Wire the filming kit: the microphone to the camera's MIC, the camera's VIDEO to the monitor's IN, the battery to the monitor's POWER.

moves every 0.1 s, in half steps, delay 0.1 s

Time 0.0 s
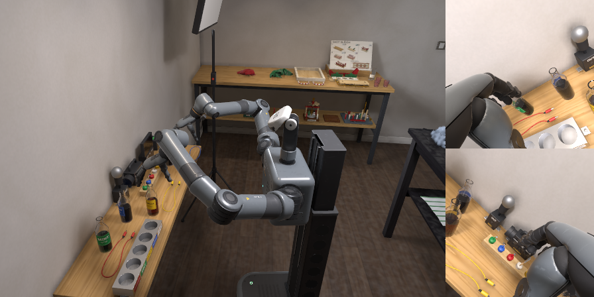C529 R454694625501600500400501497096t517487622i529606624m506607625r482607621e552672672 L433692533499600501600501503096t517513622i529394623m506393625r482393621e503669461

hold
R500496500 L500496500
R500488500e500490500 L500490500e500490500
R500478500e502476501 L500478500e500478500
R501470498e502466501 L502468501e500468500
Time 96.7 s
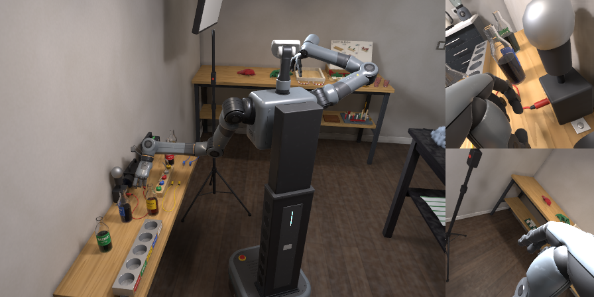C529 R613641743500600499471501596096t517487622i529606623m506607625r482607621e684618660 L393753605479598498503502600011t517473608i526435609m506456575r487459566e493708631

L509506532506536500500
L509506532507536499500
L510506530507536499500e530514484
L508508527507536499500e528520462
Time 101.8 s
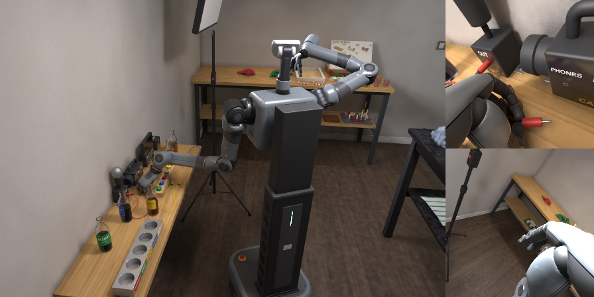C529 R613641743500600499471501596096t517487622i529606623m506607625r482607621e684618660 L397770619488596525567489574000t517464607i524447608m506456570r487459562e507718608

hold
L500504500t501494498m500500497r500499497
hold
Li500507497m500500497r500499498
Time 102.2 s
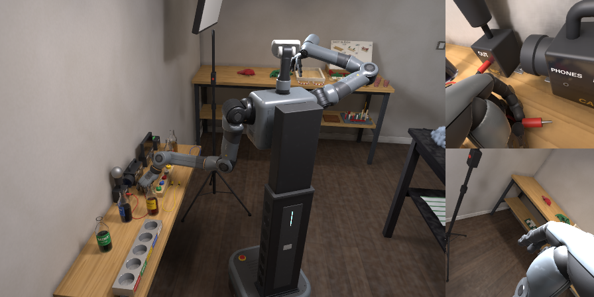C529 R613641743500600499471501596096t517487622i529606623m506607625r482607621e684618660 L397770619488596525567489574000t517464607i524447608m506456567r487459559e507718608

hold
hold
hold
L501496503
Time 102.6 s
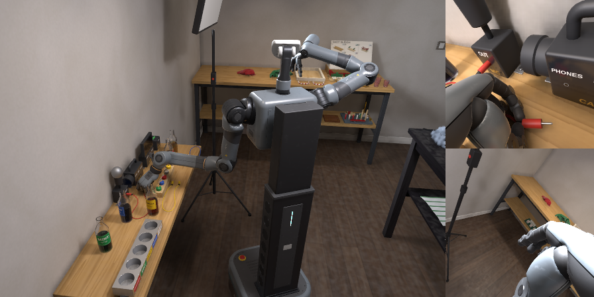C529 R613641743500600499471501596096t517487622i529606623m506607625r482607621e684618660 L397770619488596525567489574000t516464607i524448609m506456564r487458557e507718608

L501486503
L500476500
L499472497
L500474500
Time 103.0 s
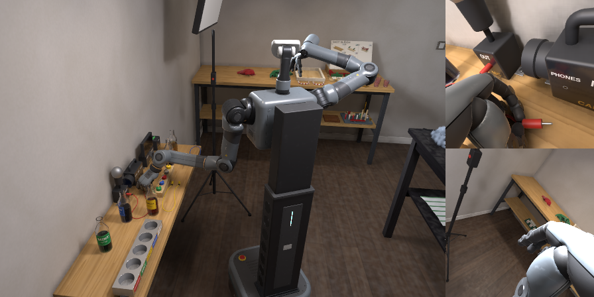C529 R613641743500600499471501596096t517487622i529606623m506607625r482607621e684618660 L397767619488596525566489574000t516464607i524448609m506456564r487458557e508718608

L500478500
hold
hold
hold
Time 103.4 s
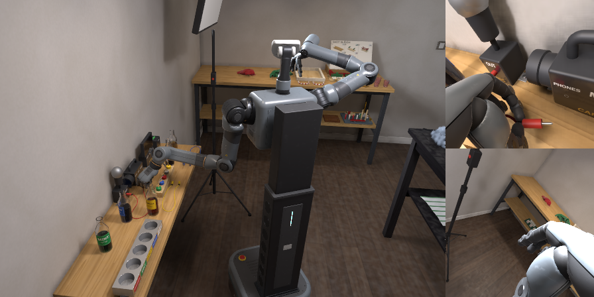C529 R613641743500600499471501596096t517487622i529606623m506607625r482607621e684618660 L397763619488596525566489574000t516464607i524448609m506456564r487458557e508718609

L499494502502496501500
L500490506504490501500
L503486510504480500500
L505482515506474500500
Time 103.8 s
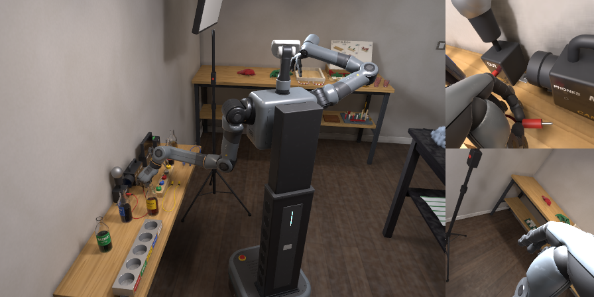C529 R613641743500600499471501596096t517487622i529606623m506607625r482607621e684618660 L397762620487596526564488576000t516464607i524448609m506456564r487458557e508717610

L504480517507470503500e496496516
L505478515507468503500e491498505
L505478515506466500500e490496515
L504478517508466501500
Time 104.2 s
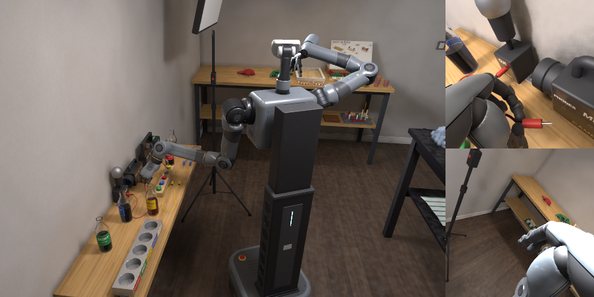C529 R613641744500600499471501596096t517487622i529606623m506607625r482607621e684618660 L398758623480594527546485588000t516464607i524448609m506456564r487458557e507717613

L501476518507468503500
L504478517506468502500
L505482515506468500500
L505486515508468501500
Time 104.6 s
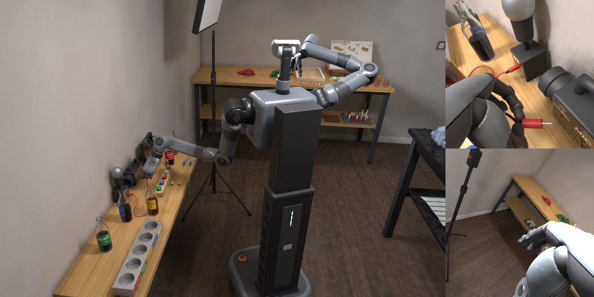C529 R613641743500600499471501596096t517487622i529606623m506607625r482607621e684618660 L398753627471592526522480595000t516464607i524448609m506456564r487458557e505715620

L506494513507468503500
L506504511507468503500
L508508512508466501500
L508512512508468501500
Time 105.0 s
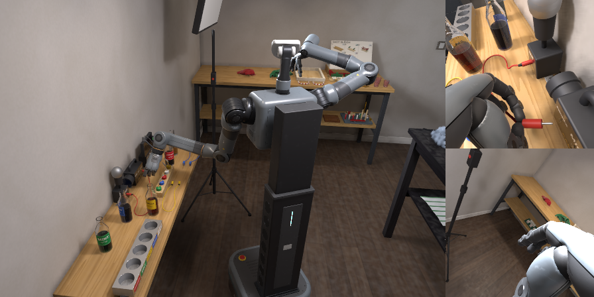C529 R613641743500600499471501596096t517487622i529606623m506607625r482607621e684618660 L399751630464590523499475597000t516464607i524448609m506456564r487458557e504713626

L506512511506470502500
L507510509506472502500
L506506507506478502500
L505504504504486500500
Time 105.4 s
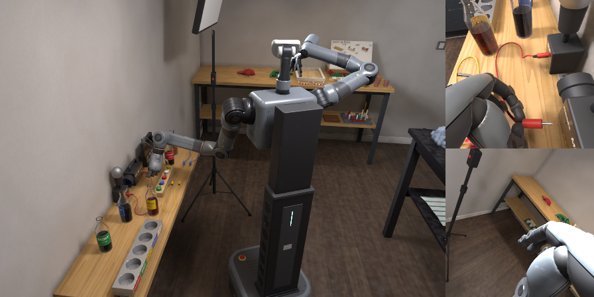C529 R613641743500600499471501596096t517487622i529606623m506607625r482607621e684618660 L401754632457588519477469592000t516464607i524448609m506456564r487458557e503711631

L502504501
L500502500500498500500
hold
hold
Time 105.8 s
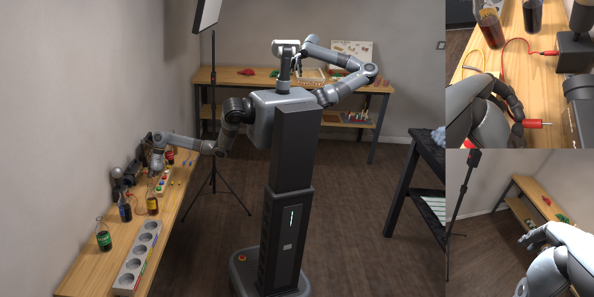C529 R613641743500600499471501596096t517487622i529606623m506607625r482607621e684618660 L401755632456588517471468590000t516464607i524448609m506456564r487458557e502710632

L497506507499500493500
L493512517498498484500
L489518528497498475500
L485524533497498471500
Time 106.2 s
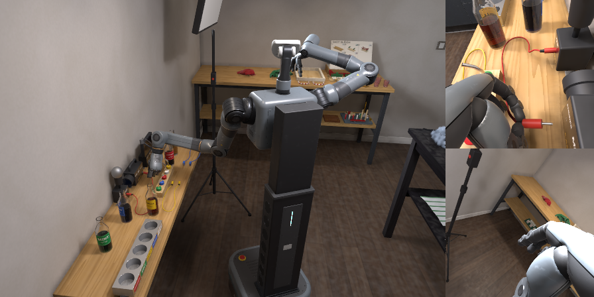C529 R613641743500600499471501596096t517487622i529606623m506607625r482607621e684618660 L401756634461591516468470590000t516464607i524448609m506456564r487458557e499709634

L482520527496498477500
L484516517498498484500
L486510507
L486502503
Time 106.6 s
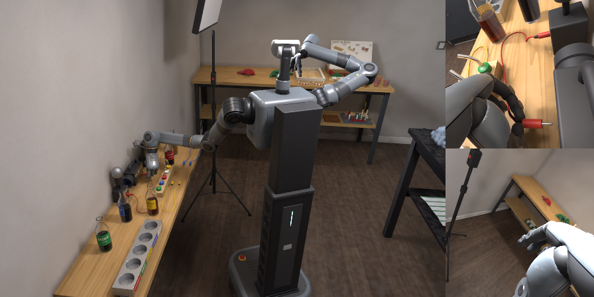C529 R612641744500600499471501596096t517487622i529606623m506607625r482607621e684618660 L398761640477596513462479590000t516464607i524448609m506456564r487458557e486702637

L488500502
L491500501
hold
hold
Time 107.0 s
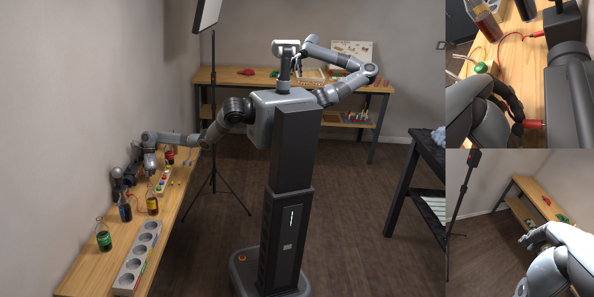C529 R613641743500600499471501596096t517487622i529606623m506607625r482607621e684618660 L395761641478597514462479590000t516464607i524448609m506456564r487458557e482700637

hold
hold
L496500500t503490495i499510493m500499500r500499500
L493500501t503487494i499513491
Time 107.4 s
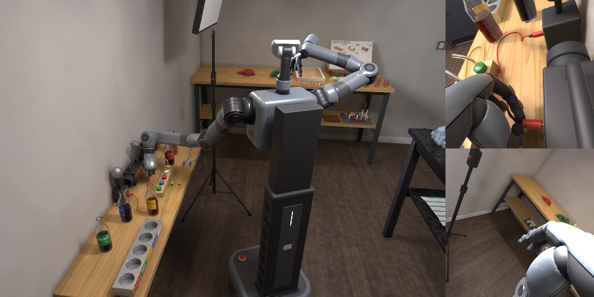C529 R613641743500600499471501596096t517487622i529606623m506607625r482607621e684618660 L395761641478596514462478590000t516464607i524448609m506456564r487458557e482700637

L490498503
L490498504
L490498504t504487494i499514491
L492498503t504488494i499514490
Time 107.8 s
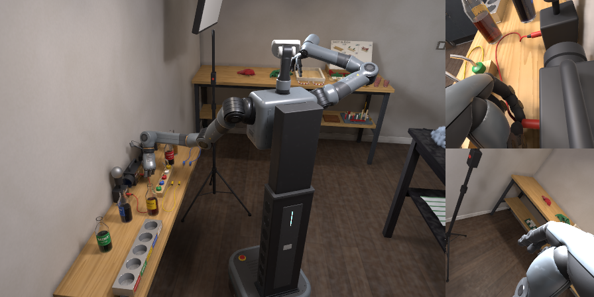C529 R613641743500600499471501596096t517487622i529606623m506607625r482607621e684618660 L394761641478597514462479590000t515462606i524448610m506455564r486457557e481699637

hold
hold
hold
L490498504
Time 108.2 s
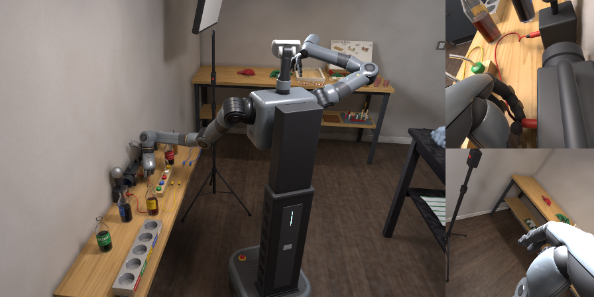C529 R613641743500600499471501596096t517487622i529606623m506607625r482607621e684618660 L393761641478597514462479590000t515461606i524447610m506455564r486457557e480699637

L487498506
L483496506
L483496506
L485496505
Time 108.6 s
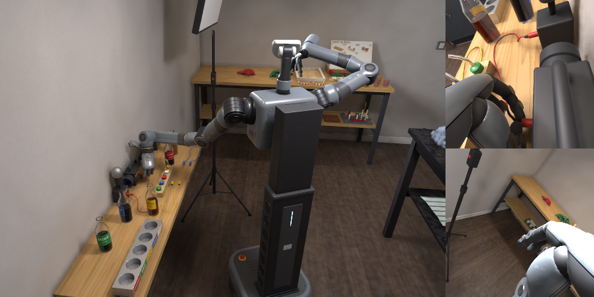C529 R613641743500600499471501596096t517487622i529606623m506607625r482607621e684618660 L392761641478597514462479590000t515461606i524447610m506455564r486457557e478698637

L483496504
hold
L483496504
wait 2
L490498503
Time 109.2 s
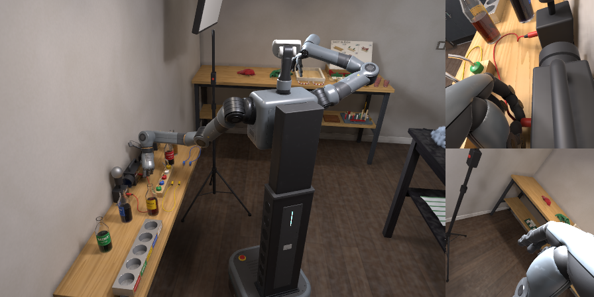C529 R613641743500600499471501596096t517487622i529606623m506607625r482607621e684618660 L392761642478597514461479590000t515460606i524447610m506455564r486457557e477697637

L496498500
L500500500
L505500498
hold
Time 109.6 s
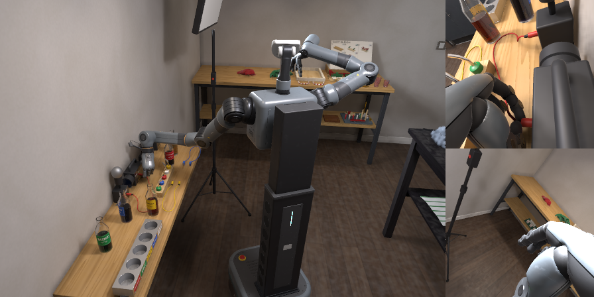C529 R613641743500600499471501596096t517487622i529606623m506607625r482607621e684618660 L392762641477596514462478590000t515461606i524447610m506455564r486457557e479698637

L505500498
hold
hold
hold
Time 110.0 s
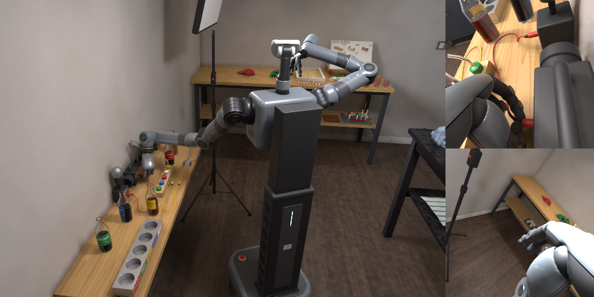C529 R612641743500600499471501596096t517487622i529606623m506607625r482607621e684618660 L393762641477596514462478590000t515461606i524448610m506455564r486457557e480699637

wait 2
L499498502t504490495i499512491
L495498502t503498498i500503496m500501504r500501504
L493498501t502507501i501492498m500501508r500503507
Lt502510502i501489499m500500508r500501506
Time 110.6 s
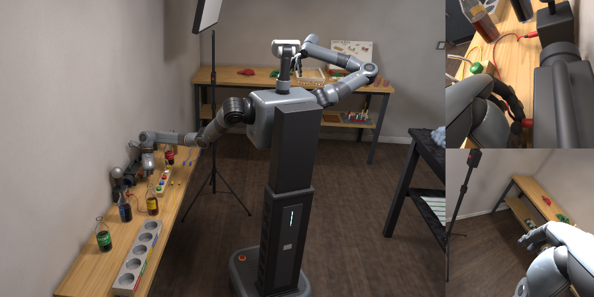C529 R613641743500600499471501596096t517487622i529606623m506607625r482607621e684618660 L392762641478597514462479590000t515461606i524447610m506455565r486458558e479698637

L498500499t502511502i501488500m500500506r500500506
L503500499t502508501i500494501m500500504r500500504
L505494498t500502500
L505484498
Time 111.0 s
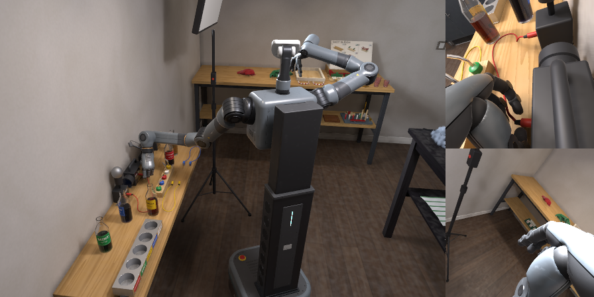C529 R613641743500600499471501596096t517487622i529606623m506607625r482607621e684618660 L392762641478596514462478590010t517472608i526435609m506456573r487459566e479698637

L510470497
L514456497
L514438497
L510422497
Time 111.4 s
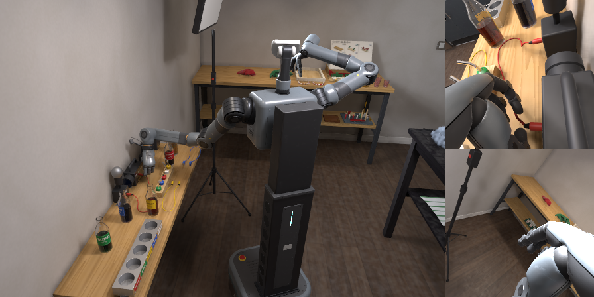C529 R613641743500600499471501596096t517487622i529606623m506607625r482607621e684618660 L394755641477596514462478590010t517472608i526435609m506456575r487459567e482700638

L508412497500506500500
L508408490500514500500e510494519
L513410484498522499500e516498515
L520412478499530497500
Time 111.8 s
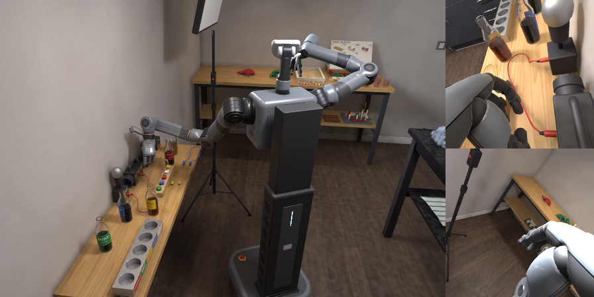C529 R613641743500600499471501596096t517487622i529606623m506607625r482607621e684618660 L396736639478596515467478592010t517472608i526435609m506456575r487459567e485699641

L526416472498534499500e522510500
L533422466500534500500e529502518
L539426457500534500500e535494531
L546430450498532499500e535486536
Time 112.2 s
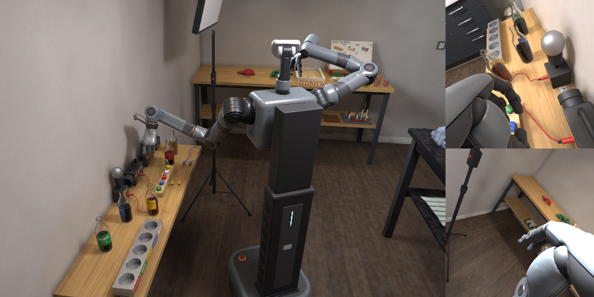C529 R613641743500600499471501596096t517487622i529606623m506607625r482607621e684618660 L402718633482596520490478597010t517472608i526435609m506456575r487459567e490701643

L550434447498532499500e532480539
L546438450498530499500e525474540
L536452459498524499500e516474535
L524468473498516499500e509476525
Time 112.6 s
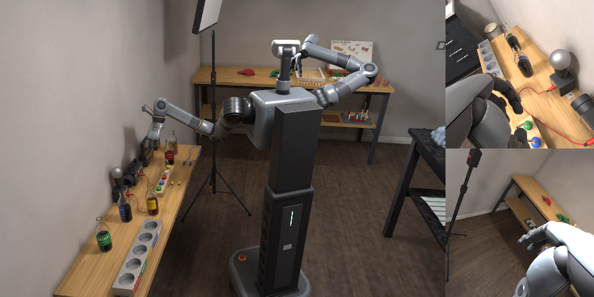C529 R613641743500600499471501596096t517487622i529606623m506607625r482607621e684618660 L413703622488596524514478597010t517472608i526435609m506456575r487459567e497697651

L512484487e503486514
L503496497500502500500
hold
hold
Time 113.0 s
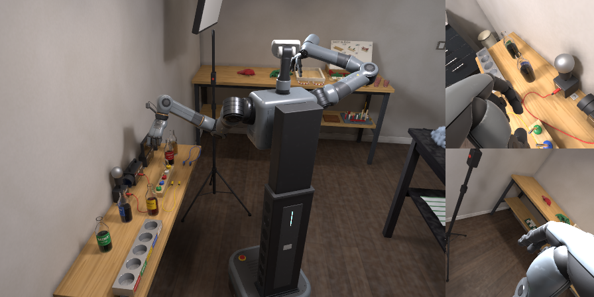C529 R613641743500600499471501596096t517487622i529606623m506607625r482607621e684618660 L416698619490596524521478595010t517472608i526435609m506456575r487459567e499693655

hold
B500500503
B501500510
B501500518
